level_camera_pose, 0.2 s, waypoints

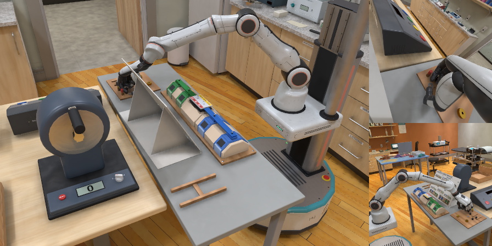R -258 820 1366, -4 99 -11, -90 1 43, 8, tips 24 46 155, 25 88 156, 9 62 106, -14 57 94, -31 55 85. Base. Camera 825, 1 59 81, 100 -2 0
R436705592496599489410501543008t500500500i500500500m500500500r500500500l500500500 B500500500

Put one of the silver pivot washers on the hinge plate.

R436705592496599489410501543002t500502500i500495500m500500501l501500501 B500499500
